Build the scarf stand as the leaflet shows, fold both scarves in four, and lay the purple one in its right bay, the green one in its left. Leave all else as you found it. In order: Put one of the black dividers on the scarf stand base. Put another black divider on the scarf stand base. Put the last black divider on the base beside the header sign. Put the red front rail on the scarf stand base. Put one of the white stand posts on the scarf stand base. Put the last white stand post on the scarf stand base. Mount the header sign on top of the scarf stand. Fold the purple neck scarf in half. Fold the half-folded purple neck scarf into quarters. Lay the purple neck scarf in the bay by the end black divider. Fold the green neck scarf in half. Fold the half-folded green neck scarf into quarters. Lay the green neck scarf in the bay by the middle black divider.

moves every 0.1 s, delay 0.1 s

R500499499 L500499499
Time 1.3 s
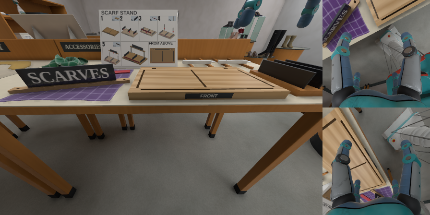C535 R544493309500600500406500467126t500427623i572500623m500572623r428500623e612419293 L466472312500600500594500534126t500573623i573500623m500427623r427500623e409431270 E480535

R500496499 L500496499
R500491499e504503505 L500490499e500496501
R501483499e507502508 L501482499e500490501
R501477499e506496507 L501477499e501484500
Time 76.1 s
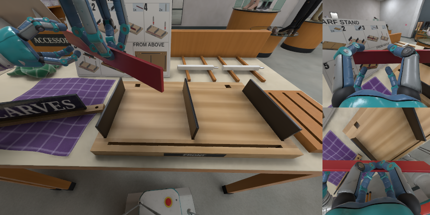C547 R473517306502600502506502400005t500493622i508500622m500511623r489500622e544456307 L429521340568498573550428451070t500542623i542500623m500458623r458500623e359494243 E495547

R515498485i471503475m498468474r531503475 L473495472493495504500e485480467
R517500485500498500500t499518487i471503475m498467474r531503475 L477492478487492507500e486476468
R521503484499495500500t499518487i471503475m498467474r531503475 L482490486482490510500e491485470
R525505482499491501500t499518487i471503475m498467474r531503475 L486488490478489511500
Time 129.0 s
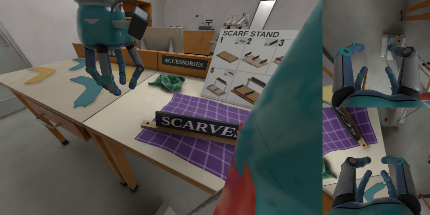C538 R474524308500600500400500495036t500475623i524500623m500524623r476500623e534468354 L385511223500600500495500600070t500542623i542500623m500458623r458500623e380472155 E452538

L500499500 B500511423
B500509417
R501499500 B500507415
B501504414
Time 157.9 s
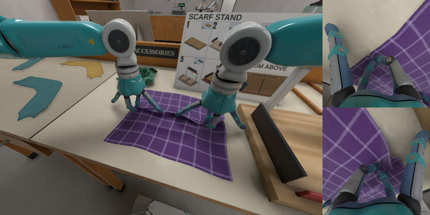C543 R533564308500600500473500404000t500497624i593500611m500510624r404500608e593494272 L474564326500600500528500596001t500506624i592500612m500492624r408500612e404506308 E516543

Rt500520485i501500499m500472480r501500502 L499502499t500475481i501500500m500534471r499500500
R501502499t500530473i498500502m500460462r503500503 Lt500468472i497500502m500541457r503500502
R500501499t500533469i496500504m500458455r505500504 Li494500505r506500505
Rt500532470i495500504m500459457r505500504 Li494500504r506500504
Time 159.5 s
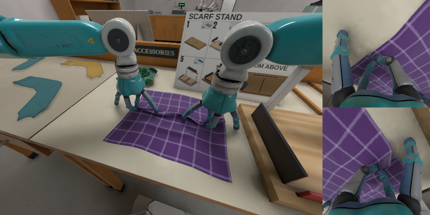C543 R533562308500600500473500404000t500500623i578500621m500508623r423500622e594493272 L473563326500600500528501596000t500505623i579500621m500494622r422500621e404505308 E516543

R497460487 L497460486
R495457482 L495456482500499500500
R494455480i499500500 L494453479
R493454479 L494453478e493471510
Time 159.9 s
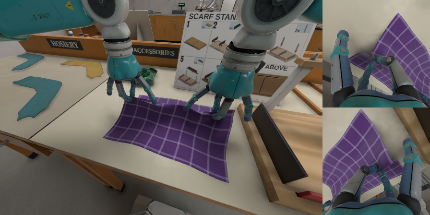C543 R532547303500600500473500404000t500500623i576500622m500508623r424500622e597486273 L472547321500600500527500596000t500505623i578500621m500494622r423500622e401499310 E516543

R493455479 L494454478500500500500i499500500e494460513
R493455479 L495453478e495458512
R494457480 L495455479i499500500e497458509
R496468485 L496467484i499500500e498467506
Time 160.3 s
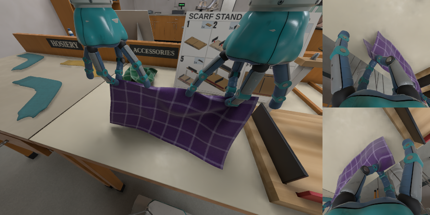C543 R529527294500600500473500404000t500500623i575500622m500508623r424500622e598476274 L470527312500600501527499596000t500505623i576500622m500494622r424500622e398484315 E516543

R497480490 L497480490
R498491495 L498491496
hold
hold
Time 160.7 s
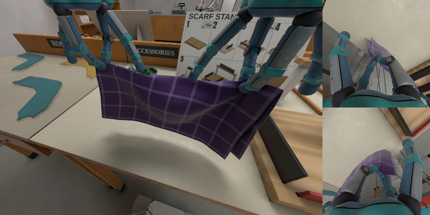C543 R528518290500600500473500404000t500500623i575500622m500508623r424500622e598472275 L469517307500600500527500596000t500505623i575500622m500494622r424500622e398475316 E516543

hold
hold
L500499499
hold
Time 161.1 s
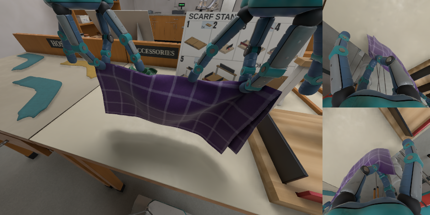C543 R528518289500600500473500404000t500500623i575500622m500508623r424500622e598472275 L469517308500600500527500596000t500505623i575500622m500494622r424500622e398475316 E516543

hold
hold
hold
hold
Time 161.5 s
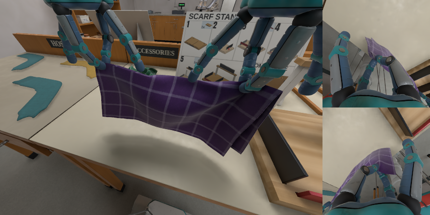C543 R528518289500600500473500404000t500500623i575500622m500508623r424500622e598472275 L469517307500600500527500596000t500505623i575500622m500494622r424500622e398475316 E516543

hold
hold
hold
R503513511 L503512510
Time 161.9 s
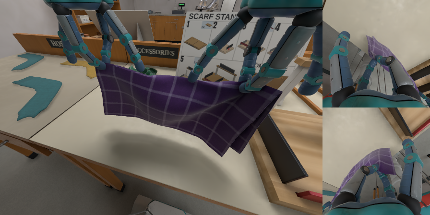C543 R528518289500600500473500404000t500500623i575500622m500508623r424500622e598472275 L469517307500600500527500596000t500505623i575500622m500494622r424500622e398475316 E516543

R507526522 L506526522
R508531527 L508532527
R508530529 L508531528
R508529529 L508529528
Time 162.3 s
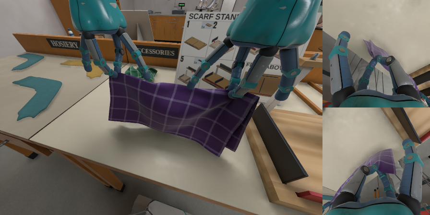C543 R529525296500600499473500404000t500500623i575500622m500508623r424500622e598476275 L470525314500600500527500596000t500505623i575500622m500494622r424500622e399480316 E516543

R509528529 L508528530
R509527529 L508527530
R509527530 L508527530
R508528530 L508528530
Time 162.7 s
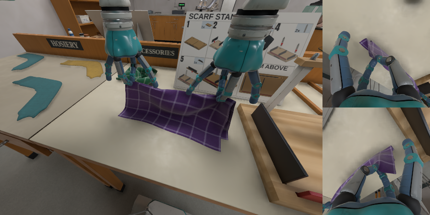C543 R533540310500600499473499404000t500500623i575500622m500508623r424500622e596482275 L474539328500600499527501596000t500505623i575500622m500494622r424500622e403486316 E516543

R509527530 L508528530
R509527529 L508527530
R508526528 L508526528
R506521522 L506522521
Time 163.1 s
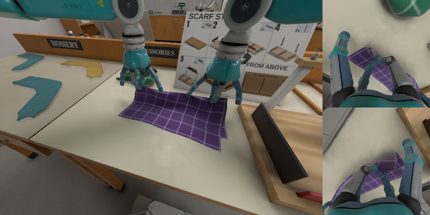C543 R537553324500600499473499404000t500500623i575500622m500508623r424500622e590487276 L478552342500600499527501596000t500505623i575500622m500494622r424500622e411491317 E516543

R504516515 L504516515
R502510508 L502509508
R501505504 L501504503
L500501501
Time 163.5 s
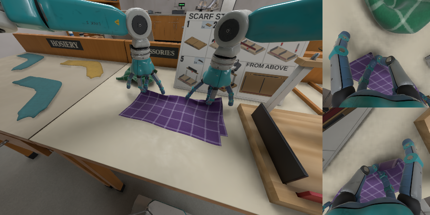C543 R539561331500600499473499404000t500500623i575500622m500508623r424500622e583491277 L480560349500600500527500596000t500505623i575500622m500494622r424500622e416494316 E516543

R500499499501500500500 L500500500
hold
hold
Rt500531472m500460459r499500499 Lt500469472m500539459
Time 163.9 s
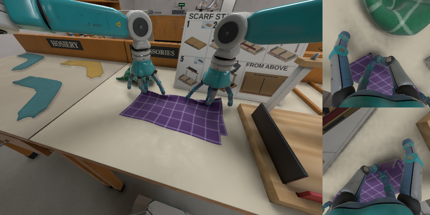C543 R539562332500600500473500404000t500500623i575500622m500508623r424500622e583491277 L480561350500600500527500596000t500505623i575500622m500494622r424500622e417494316 E516543

Rt500521481i506500497m500468472r494500497 Lt500478482i506500498m500530473r495500497
Rt500499495i512500494m500491492r488500493 Lt500498494i511500494m500507492r486500492
Rt500483501i516500491m500510500r486500491 Lt500514499i515500491m500488500r486500491
Rt500479501i513500491m500514501r489500493 Lt500516500i514500490m500484501r489500493
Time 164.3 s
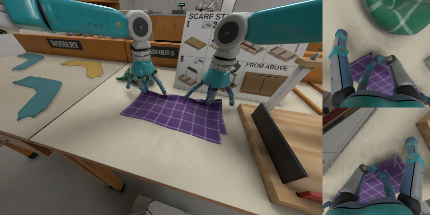C543 R539562332500600500473500404000t500497621i583500618m500508622r417500618e584491277 L480561350500600500527500596000t500507622i582500618m500494621r415500617e417494316 E516543

Rt500480502i509500493m500516502r490500492 Lt500516502m500482503r494500495
Rt500492500m500509501r492500494 Lt500506501i507500494m500491502
Rt500499500i506500495m500503500 Li504500497
Rm500499500 Lt500498500m500501500
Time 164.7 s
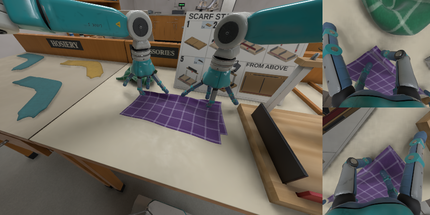C543 R539562332500600500473500404031t500477623i592500612m500522623r405500609e584491277 L480561350500600500527500596031t500522623i595500610m500478623r409500613e417494316 E516543

Ri503500497 Lm500501500r497500497
Rt500501500i501500498
hold
Ri501500499 Lr496500497
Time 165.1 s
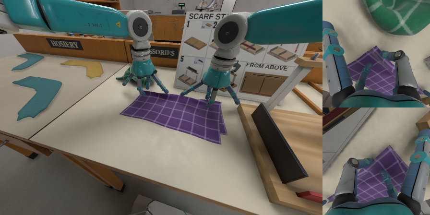C543 R539562332500600500473500404028t500479623i595500609m500521623r403500608e584491277 L480561350500600500527500596028t500521623i596500608m500479623r409500613e417494316 E516543

R499496499t500496500m500504500 L500496499t500501500m500499500
R499484499i500500501 L500483499
R499472497500502500500i500500501 L498471497r497500497
R498474489500513500500 L491474485500503500500r497500497
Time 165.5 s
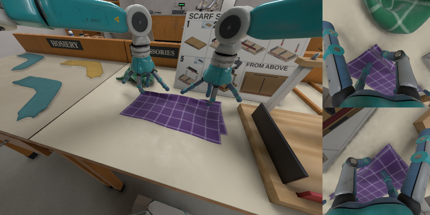C543 R539559332500600500473500404033t500477623i596500608m500523623r403500608e584490277 L480558349500600500527500596029t500521623i596500609m500479623r407500611e416493317 E516543

R495484481500526500500e513495497 L482484471500506500500
R493493474500536500500i501500499e513500495 L474492461500509500500r498500498
R492497470500540500500e513507492 L472497457500510500500
R492499468500542500500e511512491 L476505461500508500500
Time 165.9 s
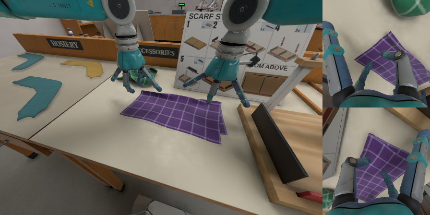C543 R537552323500600500437500423036t500475623i595500610m500524623r403500608e590487276 L472551337500600501537499593030t500522623i596500609m500478623r407500611e405490315 E516543

R492499468500543500500e510512491 L482511470499506500500r498500498
R491499469501542500500 L490511484
R491500469501542500500 L497509495r498500498
R492499469500543501500 L500505499r498500498
